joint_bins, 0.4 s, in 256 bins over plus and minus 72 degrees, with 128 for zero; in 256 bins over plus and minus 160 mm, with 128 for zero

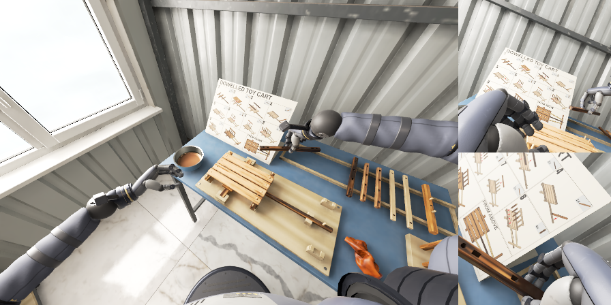R joints 107 66 -116 115 56 -60 70, 543 -308 139, 0 0 -100, 99 -16 0, 14, tips 15 32 124, 24 60 125, 6 60 125, -10 42 56, -22 42 51. L joints 2 54 -23 113 141 -29 -32, 441 130 134, -7 -95 -32, -90 19 -38, 20, tips 15 -29 124, 21 -64 126, 4 -64 125, -12 -65 122, -28 -67 110. Torso joints 667. Base. Camera 130 -9 579, 68 -8 -73, -11 -99 0

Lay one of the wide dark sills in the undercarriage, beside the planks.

121 97 131 125 125 100 179 0 128 128 128 128 128 128 128 128 128 128 128 128 128 128 128 128 128 128 128 128 128 128 53 128 128 128 128 128 128 128 128 128 128 128 128 128 128 128 128 128 128 128
